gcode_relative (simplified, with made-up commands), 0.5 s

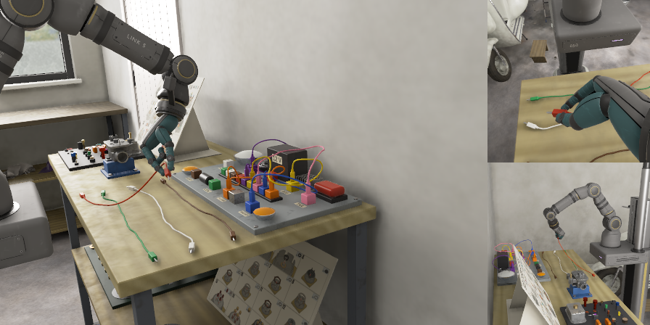R 405 -99 139, 4 -68 -73, -76 46 -46, 1, tips 13 29 105, 13 48 106, 5 37 54. Base. Camera 137 -942 378, 45 85 -26, 87 -48 -6

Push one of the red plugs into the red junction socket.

G91 G1 X55.9 Y35.9 Z18.4 A10.0 B-11.9 C-15.0 S0.0
M100 (index) -0.1 -1.2 -0.6
M100 (middle) 0.0 -0.1 1.0
